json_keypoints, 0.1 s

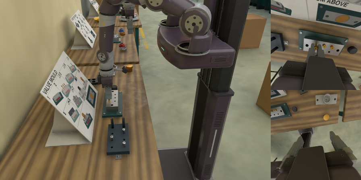R 276 -308 317, 0 0 -100, 0 -100 0, 94. L 408 38 79, 0 0 -100, -1 -100 0, 12. Base. Camera 337 967 658, -6 -86 -51, -100 8 -2
{"right": {"points": [276.3, -308.4, 436.8, 276.0, -251.2, 316.9, 276.0, -365.2, 316.7]}, "left": {"points": [407.6, 37.5, 199.1, 407.5, 21.7, 79.1, 407.8, 53.4, 79.1]}, "base": [0.0, 0.0, 0.000]}

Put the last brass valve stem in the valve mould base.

{"right": {"points": [276.4, -308.1, 436.8, 276.1, -251.1, 316.8, 276.1, -365.1, 316.8]}, "left": {"points": [406.9, 38.0, 193.3, 406.9, 28.0, 73.3, 407.1, 48.0, 73.3]}, "base": [-0.1, 0.1, 0.000]}
